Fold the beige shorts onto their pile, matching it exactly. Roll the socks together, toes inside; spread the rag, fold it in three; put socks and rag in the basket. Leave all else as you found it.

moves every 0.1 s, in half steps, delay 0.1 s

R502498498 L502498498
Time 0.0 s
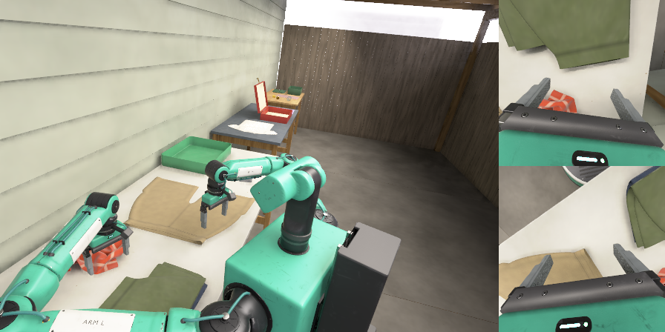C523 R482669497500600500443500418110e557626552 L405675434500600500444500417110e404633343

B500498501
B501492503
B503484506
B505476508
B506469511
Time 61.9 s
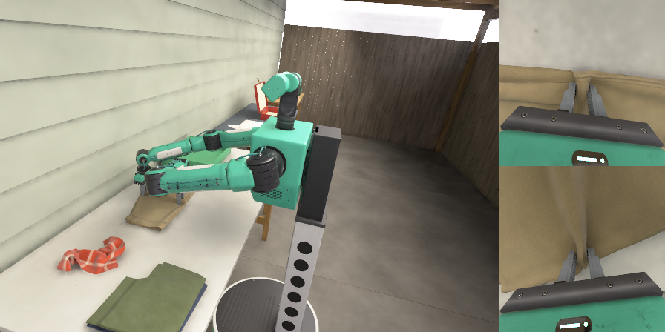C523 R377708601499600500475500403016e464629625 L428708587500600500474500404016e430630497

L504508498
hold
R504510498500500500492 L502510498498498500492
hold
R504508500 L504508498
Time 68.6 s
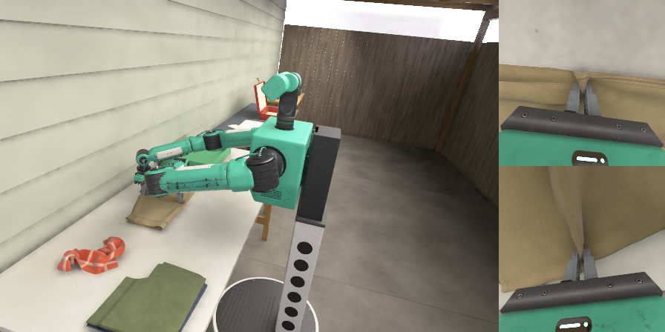C523 R377708601499600500475500403008e465629625 L428708587500600500474500403009e430630497

R506498500 L504498496
R506492500 L504492496
R506484500 L504486498
R506476498 L506478498
R506470498 L506472498
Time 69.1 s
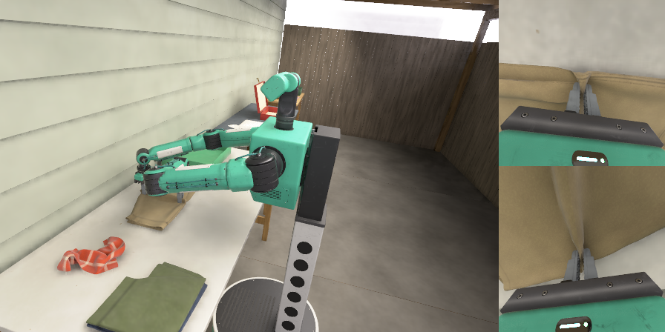C523 R377706601499600500475500403008e465628628 L428705587501600499474500403008e429629497

R506468498 L506468500
R508466497 L506466500
R508466497500500498500 L506466500
R506466498 L506468498
R506468496 L504470498
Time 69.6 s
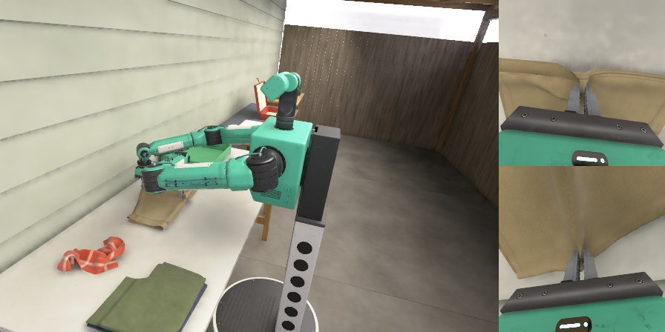C523 R378698600500600500475500403008e465624631 L429697587501600499474500403008e428626496

R506470498 L504470498
R506472500 L504472500e496482500
R506476500 L504478500
R504482500 L504484500
R504490498
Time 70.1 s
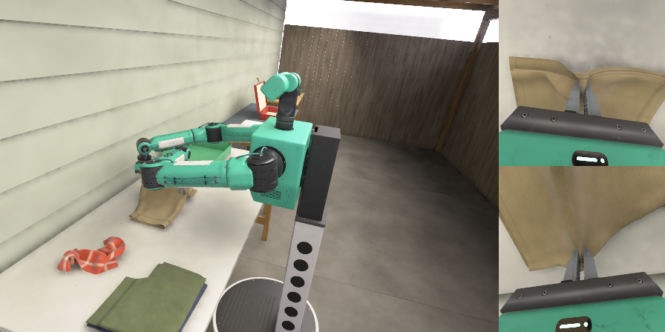C523 R379691600500600500475500403008e465621634 L430691587501600499474500403008e427622495

L502496498
L502498498500500502500
hold
hold
R502488500 L502492498502500500500
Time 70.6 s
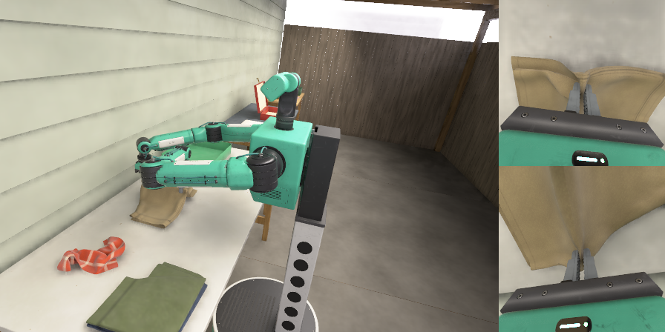C523 R379691600500600500475500403008e465620634 L430691586500600500474500403008e427621495

R502478500 L502484500
R502470498 L502474500
R504466498 L504468500
R504460498 L504462498
R506456500 L504456498
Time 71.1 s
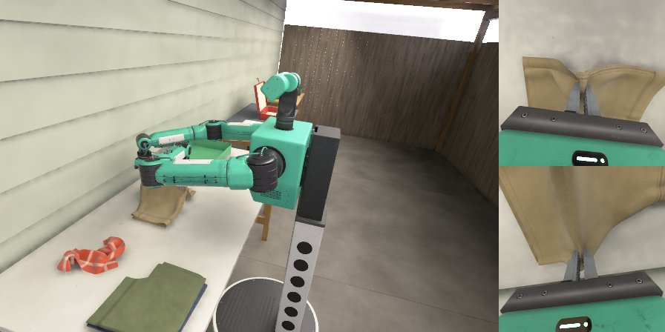C523 R379684600500600500475500403008e465617636 L430684586500600500474500403008e427619494

R506452498 L504452498
R506448498 L506450498
R508446497 L508446497e496468500
R510444497 L508442497
R510442497 L510442497
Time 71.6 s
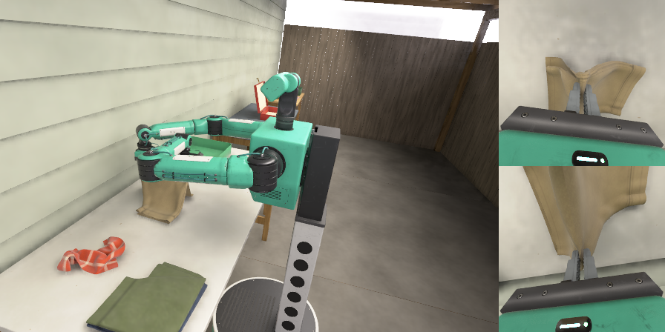C523 R380671600500600500475500403008e466610639 L431671586500600500474500403008e426611494

R512440497 L512442497
R512440497 L512442497
R514440497 L514440497
R514440495 L514440495
R516444495 L514442495
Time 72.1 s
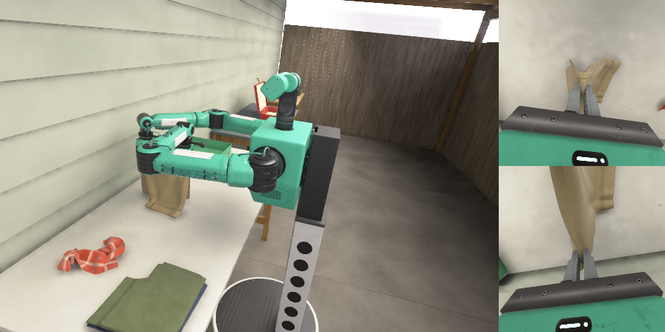C523 R383656599500600500475500403008e467603642 L434656585500600501474501403008e425604493

R516444495 L516446495
R516448497 L516448497
R516450497 L516452495e500472502
R516454495e500480500 L514454495e502472502
R515460493 L514460495
